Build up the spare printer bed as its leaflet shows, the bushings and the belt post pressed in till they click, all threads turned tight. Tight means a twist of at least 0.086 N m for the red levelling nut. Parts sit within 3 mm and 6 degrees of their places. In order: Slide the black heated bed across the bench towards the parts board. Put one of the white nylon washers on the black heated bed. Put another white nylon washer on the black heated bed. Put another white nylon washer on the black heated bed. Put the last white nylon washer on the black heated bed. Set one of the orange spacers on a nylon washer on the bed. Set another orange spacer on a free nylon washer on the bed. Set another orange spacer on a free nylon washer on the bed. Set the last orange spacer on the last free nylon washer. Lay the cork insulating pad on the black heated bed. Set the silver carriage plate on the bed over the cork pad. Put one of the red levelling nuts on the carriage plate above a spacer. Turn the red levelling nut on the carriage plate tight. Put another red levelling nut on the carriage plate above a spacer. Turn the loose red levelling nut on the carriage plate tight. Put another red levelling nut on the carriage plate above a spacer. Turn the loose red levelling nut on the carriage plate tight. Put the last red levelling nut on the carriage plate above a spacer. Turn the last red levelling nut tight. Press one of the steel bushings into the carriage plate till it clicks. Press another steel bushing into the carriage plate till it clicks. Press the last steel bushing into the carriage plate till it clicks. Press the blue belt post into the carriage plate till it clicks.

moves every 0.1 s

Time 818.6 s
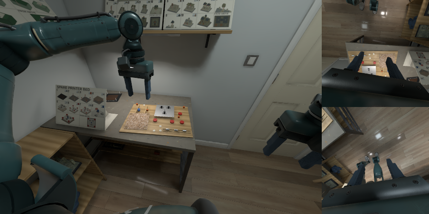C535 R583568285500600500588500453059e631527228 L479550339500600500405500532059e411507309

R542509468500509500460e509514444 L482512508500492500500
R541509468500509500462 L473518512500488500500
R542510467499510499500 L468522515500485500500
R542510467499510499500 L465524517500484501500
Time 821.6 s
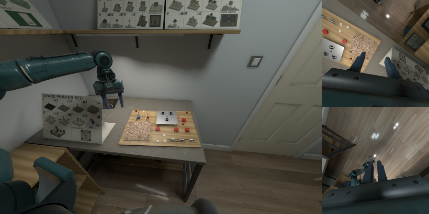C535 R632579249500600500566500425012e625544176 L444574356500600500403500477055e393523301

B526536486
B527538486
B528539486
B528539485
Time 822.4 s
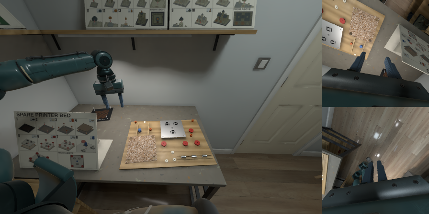C535 R632579249500600500566500425012e624544178 L444574356500600500403500477055e392523304

B526537486
B525535487
B523532487
B522530488
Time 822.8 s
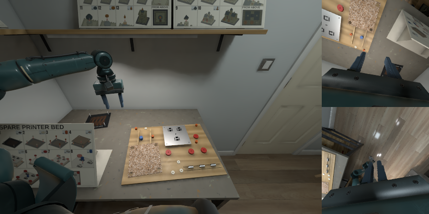C535 R632578249500600500566500425012e626544176 L444574356500600500403500477055e393523301

B520529489
B518526491
L500500500 B516523492
B514520492
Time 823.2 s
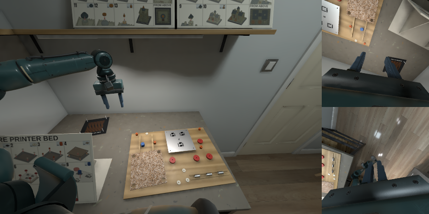C535 R632578249500600500566500425012e626544176 L444574356500600500403500477055e393523301

B512516493
B509513495
B506509497
B504506498
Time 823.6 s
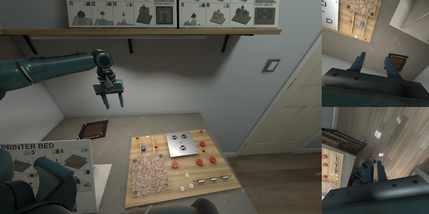C535 R632578249500600500566500425012e625544176 L444574356500600500403500477055e393523301

hold
hold
hold
hold
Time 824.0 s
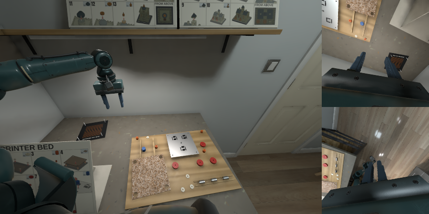C535 R632579249500600500566500425012e625544176 L444574356500600500403500477055e393523301

hold
L498502501
L490510503
L479521505
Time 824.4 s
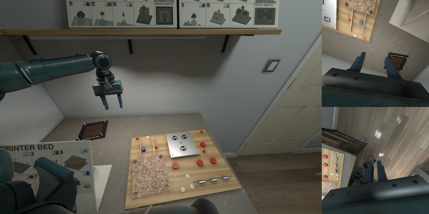C535 R632579249500600500566500425012e625544176 L442577357500600500403500477055e392524301

L469531508
L464537509
L462540510
L461540510
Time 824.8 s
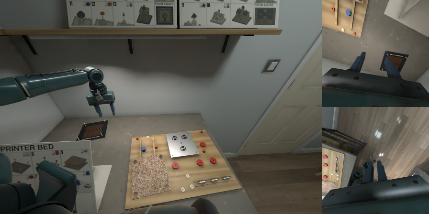C535 R632579249500600500566500425012e625544176 L427592361500600499403500477055e388530297

L461538510
L461539510
L461539510
L461539510
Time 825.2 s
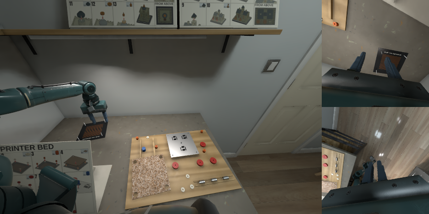C535 R632579249500600500566500425012e625544176 L410609365500600499403500477055e386535296

L462539511
L463538510
L465538509
L470535509
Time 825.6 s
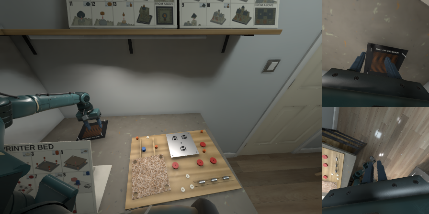C535 R632578249500600500566500425012e625544176 L394626369500600499403500477055e389540300

L478527507
L485517504
L493508502
hold
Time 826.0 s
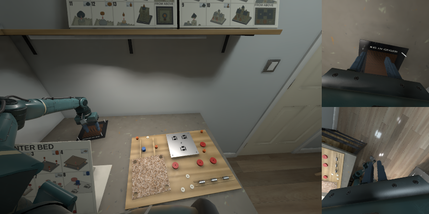C535 R632578249500600500566500425012e625544176 L389632370500600499403500477055e392544303

hold
L500500500
hold
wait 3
L495507504500498500500
